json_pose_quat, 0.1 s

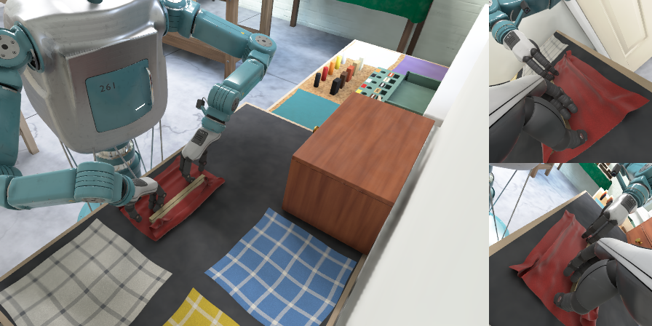R 478 -166 18, 0 1 -100, -13 99 1, 31, tips 15 24 124, 21 70 125, 4 70 125. L 454 17 18, 0 0 -100, -13 99 0, 31, tips 15 -24 124, 22 -70 125, 4 -69 125. Base. Camera 1003 -429 687, -48 57 -67, 73 68 6
{"right": {"position": [0.478, -0.166, 0.018], "rotation": [0.001, -0.066, 0.998, 0.003], "gripper": 0.031, "thumb": [0.015, 0.024, 0.124], "index": [0.021, 0.070, 0.125], "middle": [0.004, 0.070, 0.125]}, "left": {"position": [0.454, 0.017, 0.018], "rotation": [0.000, 0.065, -0.998, 0.001], "gripper": 0.031, "thumb": [0.015, -0.024, 0.124], "index": [0.022, -0.070, 0.125], "middle": [0.004, -0.069, 0.125]}, "base": [0.000, 0.000, 0.000]}

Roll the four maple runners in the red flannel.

{"right": {"position": [0.478, -0.166, 0.019], "rotation": [0.002, -0.061, 0.998, 0.003], "gripper": 0.033, "thumb": [0.015, 0.021, 0.124], "index": [0.021, 0.072, 0.125], "middle": [0.004, 0.073, 0.125]}, "left": {"position": [0.453, 0.016, 0.019], "rotation": [0.000, 0.069, -0.998, 0.002], "gripper": 0.033, "thumb": [0.015, -0.021, 0.124], "index": [0.022, -0.073, 0.125], "middle": [0.004, -0.073, 0.125]}}
